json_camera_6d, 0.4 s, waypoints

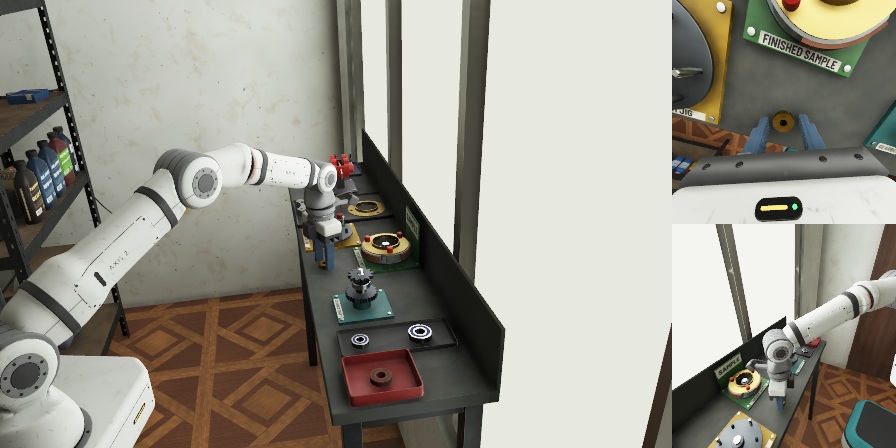R -29 91 1406, 6 90 43, 53 34 -78, 43. Camera 700, -5 -90 -43
{"arm": {"position": [-0.029, 0.091, 1.406], "rotation": [0.848, -0.268, 0.457, 0.527, 0.337, -0.781], "gripper": 0.043}}

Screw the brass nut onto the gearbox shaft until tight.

{"arm": {"position": [-0.029, 0.096, 1.408], "rotation": [0.848, -0.269, 0.456, 0.527, 0.337, -0.780], "gripper": 0.043}}
